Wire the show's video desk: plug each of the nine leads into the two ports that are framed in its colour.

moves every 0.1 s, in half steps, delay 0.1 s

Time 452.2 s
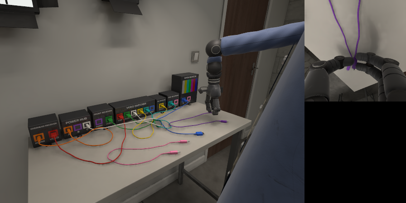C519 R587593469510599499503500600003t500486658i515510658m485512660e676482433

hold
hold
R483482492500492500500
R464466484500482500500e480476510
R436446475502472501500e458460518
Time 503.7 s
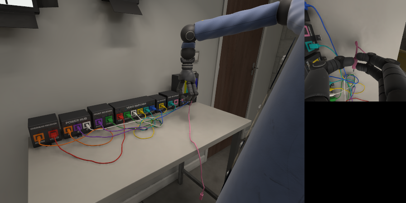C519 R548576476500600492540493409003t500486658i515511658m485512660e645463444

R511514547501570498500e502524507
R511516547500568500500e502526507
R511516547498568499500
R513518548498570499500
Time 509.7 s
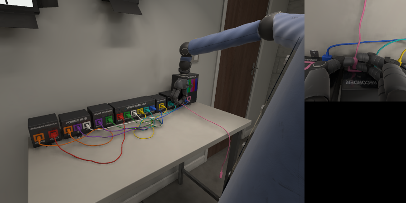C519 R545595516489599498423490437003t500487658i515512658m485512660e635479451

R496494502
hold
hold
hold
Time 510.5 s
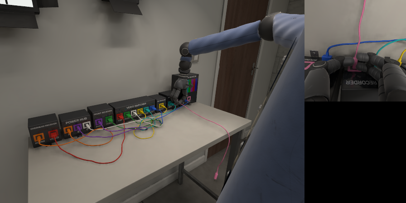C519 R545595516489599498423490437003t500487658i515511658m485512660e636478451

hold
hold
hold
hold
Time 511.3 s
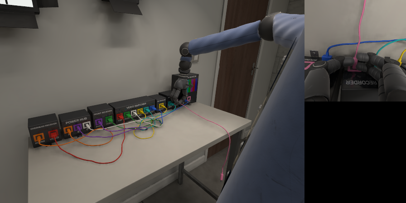C519 R545595516489599498423490437003t500487658i515511658m485512660e636478451

hold
hold
hold
hold
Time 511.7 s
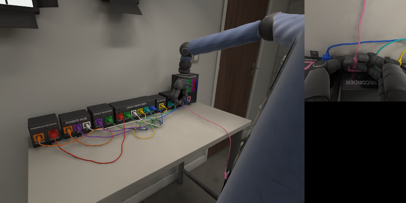C519 R545595516489599498423490437003t500487658i515511658m485512660e636478451

hold
hold
hold
hold
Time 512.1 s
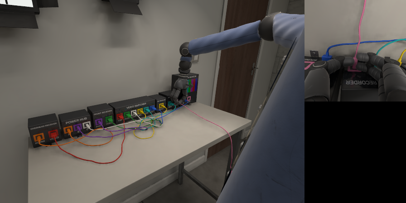C519 R545595516489599498423490437003t500487658i515511658m485512660e636478451

hold
hold
hold
hold
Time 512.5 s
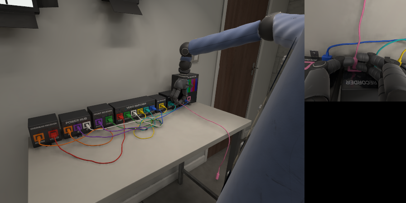C519 R545595516489599498423490437003t500487658i515511658m485512660e636478451

hold
hold
hold
hold
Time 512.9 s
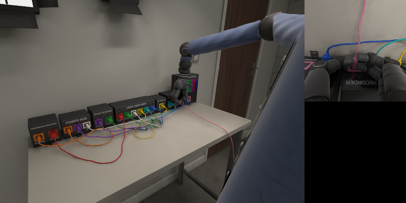C519 R545595516489599498423490437003t500487658i515511658m485512660e636478451

hold
hold
hold
hold
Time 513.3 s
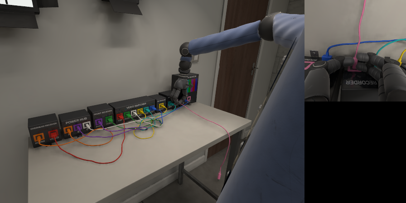C519 R545595516489599498423490437003t500487658i515511658m485512660e636478451

hold
hold
hold
hold
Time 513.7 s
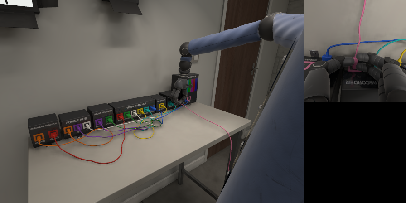C519 R545595516489599498423490437003t500487658i515511658m485512660e636478451

hold
hold
hold
hold
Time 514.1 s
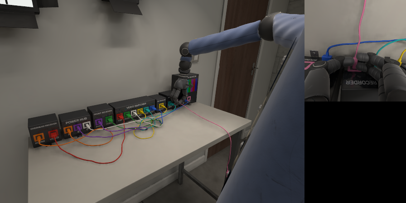C519 R545595516489599498423490437003t500487658i515511658m485512660e636478451

hold
hold
hold
hold
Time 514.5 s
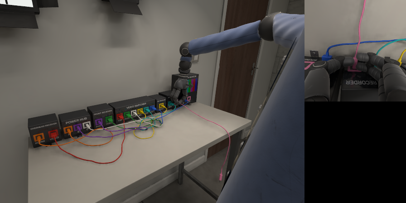C519 R545595516489599498423490437003t500487658i515511658m485512660e636478451

hold
hold
hold
hold
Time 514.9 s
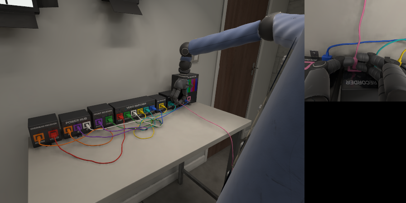C519 R545595516489599498423490437003t500487658i515511658m485512660e636478451

hold
hold
hold
hold
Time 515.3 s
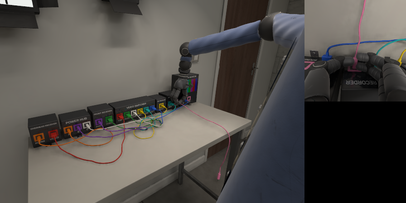C519 R545595516489599498423490437003t500487658i515511658m485512660e636478451

hold
hold
Rt500521485i500485492m500480489
Rt500510492i500494497m500490494
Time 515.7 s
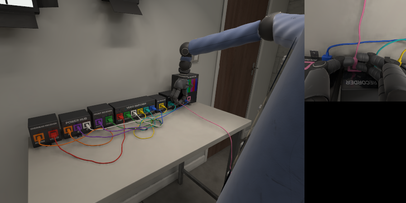C519 R545595516489599498423490437003t500487658i515511658m485512660e636478451

Rt500498499i500503501m500502499
Rt500494500i500507502m500506499
Rt500493501i500508503m500507500
Ri500506502m500506500
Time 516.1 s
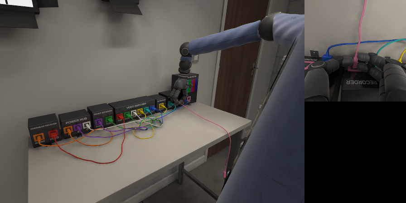C519 R545595516489599498423490437010t500483658i515516659m485515659e636478451

Rt500498500i500502500m500506501
hold
R497484498t500496501i500502500m500508502
R502464491t500495501m500509502
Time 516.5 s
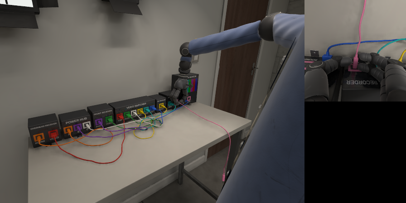C519 R545595516489599498423490437016t500480658i515519660m485518659e636478451

R515450471t500498500i500501500
R536448442
R553458412501502498500t500501500m500497500e583498469
R561476396502502497500t500501500m500495499e598502460
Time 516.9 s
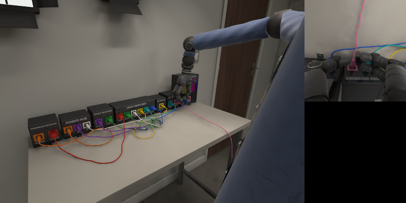C519 R550587509489599499423490437024t500477658i515521660m485526661e644476448

R563490387504502498500e597514457
R563496384502504497500e596524456
R563500381502504497500m500499500e590528454
R563500381502504497500e587532451
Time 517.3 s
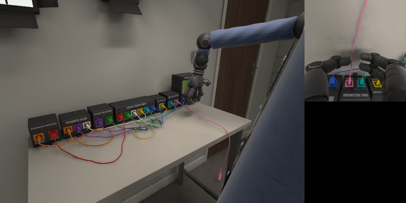C519 R563585486490599503421494439021t500478658i515521660m485521660e665478439

R561500383502502497500e586536448
R563498381504502495500e582538447
R561504383504504495500e578542446
R560514387502504497500e574548444
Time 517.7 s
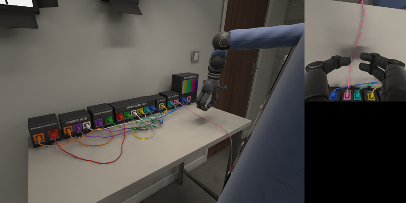C519 R577585462492599507420498441020t500478658i515521660m485521660e683485428

R553524400501502496500
R544534418500502497500
R531536441
R521532460498502499500
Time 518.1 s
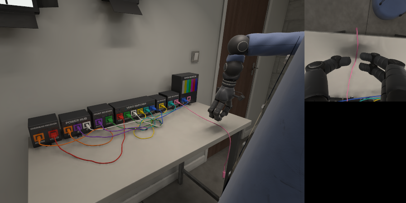C519 R588591443494599509418500442020t500478658i515521660m485521660e696494418

R510520477
R503508487
R499498494
hold
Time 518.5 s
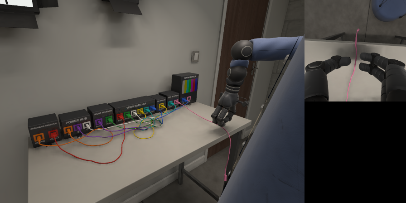C519 R590595439494599509418500443020t500478658i515521660m485521660e699497416

hold
hold
hold
hold
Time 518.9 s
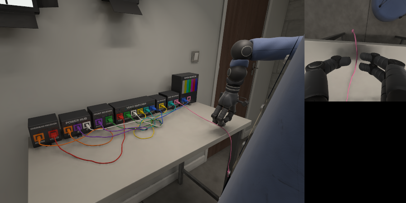C519 R590595440494599509418500443020t500478658i515521660m485521660e699497416

hold
hold
hold
hold
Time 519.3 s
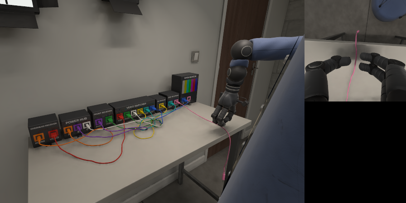C519 R590595440494599509418500443020t500478658i515521660m485521660e699497416

hold
hold
hold
hold
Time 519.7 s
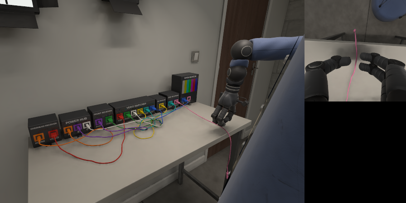C519 R590595440494599509418500443020t500478658i515521660m485521660e699497416

hold
hold
hold
hold
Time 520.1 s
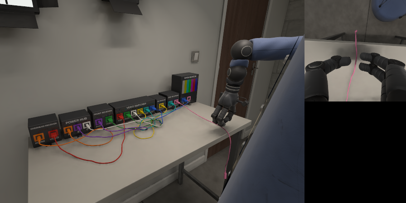C519 R590595440494599509418500443020t500478658i515521660m485521660e699497416

hold
hold
hold
hold
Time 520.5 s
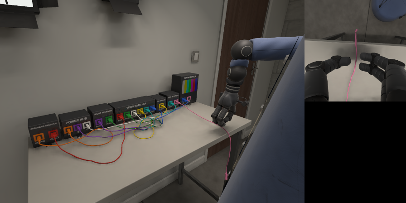C519 R590595440494599509418500443020t500478658i515521660m485521660e699497416

hold
hold
hold
hold
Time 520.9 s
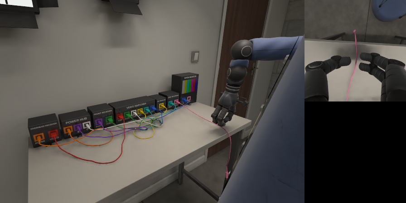C519 R590595440494599509418500443020t500478658i515521660m485521660e699497416

hold
hold
hold
hold
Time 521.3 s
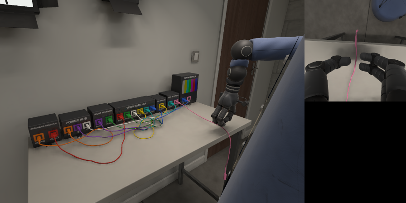C519 R590595440494599509418500443020t500478658i515521660m485521660e699497416

hold
hold
hold
hold
